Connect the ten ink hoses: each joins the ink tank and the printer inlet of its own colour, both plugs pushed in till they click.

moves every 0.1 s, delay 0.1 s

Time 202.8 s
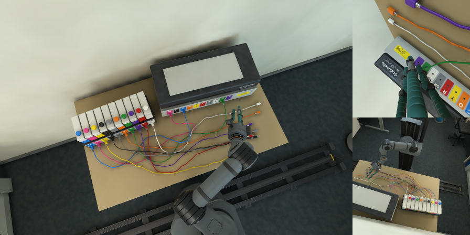C575 R589802343529544585485590459030e558712269

R522505493500520499500
R521505494499520499500
R521506494499519500500
R522508495500519500500
R521510496500519500500
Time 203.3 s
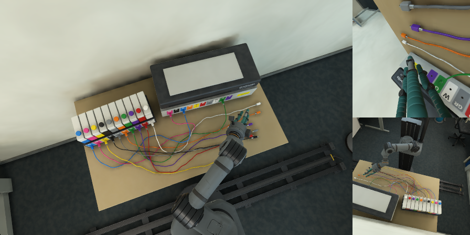C575 R601805339557544570472590466030e550716274

R518513498500518499500
R516516500500516499500
R514519502500514500500
R511518504500511500500
R505511503500506500500
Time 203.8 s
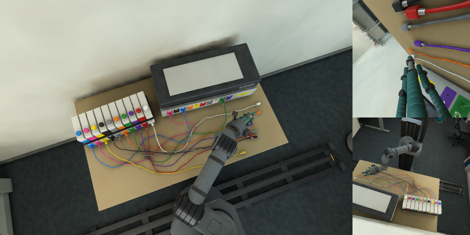C575 R609813339573544553464590475030e545726282

R501504501
hold
hold
R507501506500501500500
R515501511
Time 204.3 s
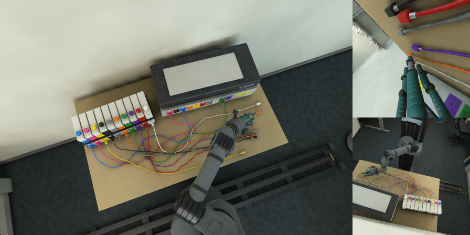C575 R611815340575544550463590476030e545728284

R519501512500501500500
R519503511500501500500
R516505509
R514507507500500500500
R509510504
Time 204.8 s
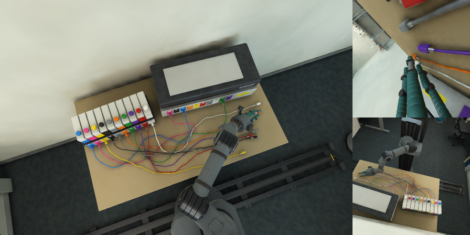C575 R620816346576543548463590477030e551733287

R505512501500500500497
R501509500
R500504500500500500471
R501503499
hold
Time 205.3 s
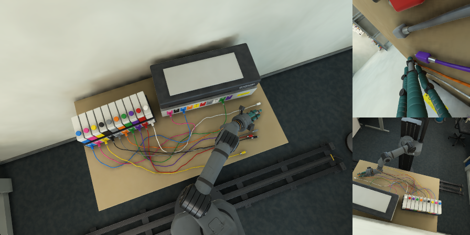C575 R622821347576544548463590477019e552736287

hold
hold
hold
hold
hold
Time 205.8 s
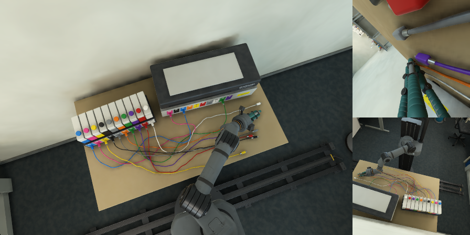C575 R622821346576544548463590476016e552736287

hold
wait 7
R498485499
R494470498500499500500
R485460496500497500500
R474459494500494500500
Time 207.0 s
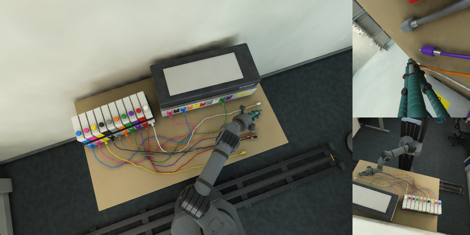C575 R620813345575544549463590476015e550725285

R462468493500491500500
R453479492500488500500
R448489492500485499500
R447495492500483499500
R446499492500482500500
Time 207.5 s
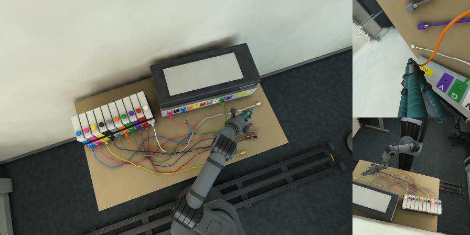C575 R597800341563544565470590468015e540711274

R445501492501481500500
R446502492501481500500
R446502493500481500500
R445501493500481500500
R445501492500480500500
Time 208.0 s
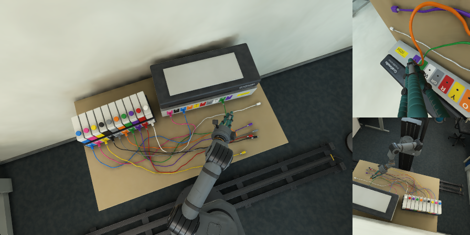C575 R568800336537543582483590460015e536710267

R445501491501480501500
R445502491501481501500
R445502492500481500500
R447502493500481500500
R452504496500481500500
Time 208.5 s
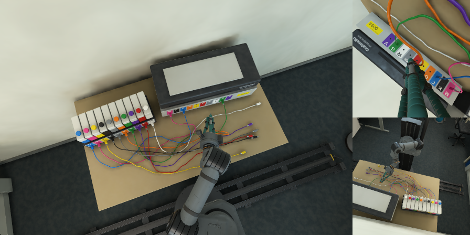C575 R536801330504543590499590457015e534710264

R459506501501482501500
R468509509501483501500
R476511514500484500500
R485512517499486500500
R491511518500489500500
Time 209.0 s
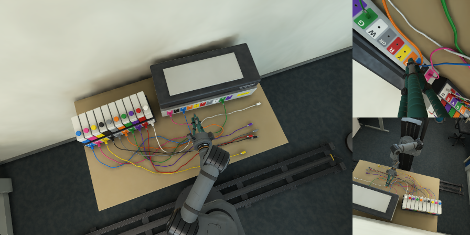C575 R520806335477542588511591459015e536715269

R496507511500494500500
hold
R500500500
hold
hold
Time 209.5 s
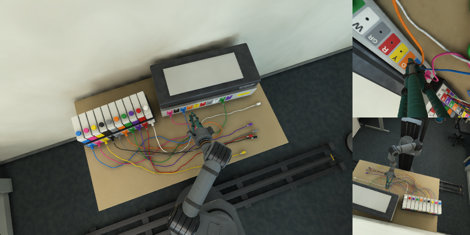C575 R519807338472542586513591460015e538717271

hold
hold
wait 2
R500500501
R498502508
R496504514
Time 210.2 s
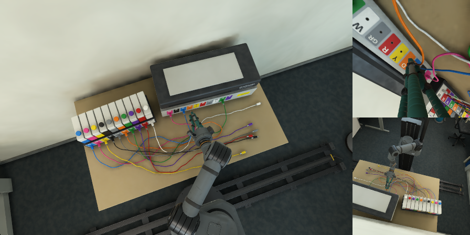C575 R519808339472542586513591460015e537718271

R496504513
R498502509
R499499507
R498499509
R497499513
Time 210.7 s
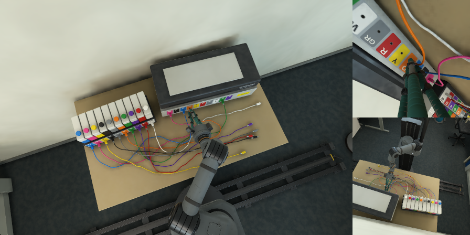C575 R517809344472543586513590459015e535719274

R496499515
R496499514
hold
R498499506
R499499502
